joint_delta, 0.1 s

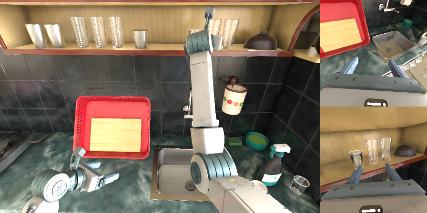R joints 69 -16 77 140 63 17, 860 -167 872, 94 -34 -6, -34 -94 -1, 68. L joints 7 18 125 38 -76 167, 572 227 434, 71 -41 -57, -50 -87 0, 92. Torso joints 940. Head 2 29. Camera 145 5 960, 87 3 -49, 3 -100 0

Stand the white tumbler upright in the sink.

R433521587494506494510 L501498500498499499500
